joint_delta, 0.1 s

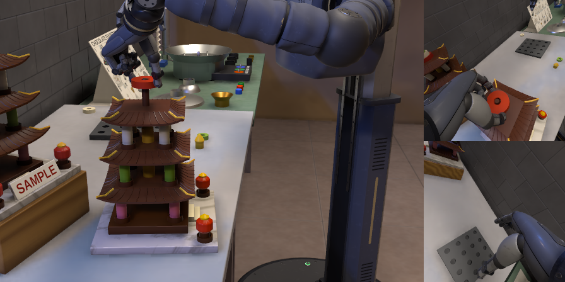R joints 94 84 -74 131 -102 79 -135, 438 -319 316, 0 0 -100, 100 5 0, 96, tips 15 -12 123, 21 106 124, 4 106 125, -13 107 122, -28 104 102. L joints 84 51 -67 74 116 -84 -25, 570 247 305, -29 -20 -94, -56 83 0, 32, tips 16 -14 124, 15 -76 125, 7 -44 65, -10 -41 58, -21 -41 53. Torso joints 674. Base. Camera 793 1238 540, -32 -89 -34, -94 34 0

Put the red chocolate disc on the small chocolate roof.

L481503500506496514491485t500493499i501506499m500500500r500500500l500500500
